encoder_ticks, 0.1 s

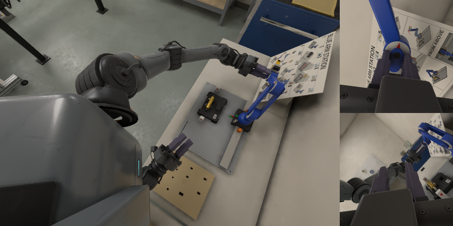R joints -49 -5 -40 118 -20 20 6, 233 145 993, 76 58 30, 61 -47 -64, 30. L joints 36 47 -30 46 -28 46 -49, 694 456 932, 81 -58 -1, -4 -4 -100, 23. Torso joints 398. Base. Head 85 68. Camera 165 56 1505, 3 37 -93, 100 -9 0
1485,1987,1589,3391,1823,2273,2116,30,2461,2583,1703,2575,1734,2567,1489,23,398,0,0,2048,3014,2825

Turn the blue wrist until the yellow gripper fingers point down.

1486,1988,1589,3392,1823,2273,2117,30,2451,2573,1740,2576,1701,2552,1562,0,398,0,0,2048,3014,2825
